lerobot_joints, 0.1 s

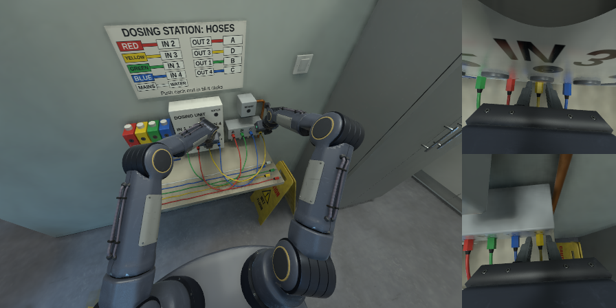R joints 17 42 7 70 -25 32 -3, 693 -360 144, 56 0 -83, 0 -100 0, 28. L joints -25 69 3 52 -44 47 47, 697 -54 101, 49 -1 -87, 0 -100 0, 28. Torso joints 493. Base. Camera 53 -22 707, 66 -17 -73, -25 -97 0
{"right_j1.pos": 17.5, "right_j2.pos": 42.3, "right_j3.pos": 7.4, "right_j4.pos": 69.6, "right_j5.pos": -25.0, "right_j6.pos": 31.9, "right_j7.pos": -3.3, "right_grip.pos": 25, "left_j1.pos": -24.9, "left_j2.pos": 68.7, "left_j3.pos": 2.7, "left_j4.pos": 52.1, "left_j5.pos": -44.3, "left_j6.pos": 47.2, "left_j7.pos": 47.4, "left_grip.pos": 25, "t1.pos": 493.1, "forward.pos": 0.0, "left.pos": 0.0, "turn_left.pos": 0.0}

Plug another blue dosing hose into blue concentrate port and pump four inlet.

{"right_j1.pos": 15.9, "right_j2.pos": 38.2, "right_j3.pos": 5.4, "right_j4.pos": 74.0, "right_j5.pos": -25.2, "right_j6.pos": 30.8, "right_j7.pos": 0.6, "right_grip.pos": 25, "left_j1.pos": -26.1, "left_j2.pos": 65.1, "left_j3.pos": 3.1, "left_j4.pos": 56.7, "left_j5.pos": -46.5, "left_j6.pos": 47.7, "left_j7.pos": 52.0, "left_grip.pos": 25, "t1.pos": 492.6, "forward.pos": -0.2, "left.pos": 0.0, "turn_left.pos": 0.0}
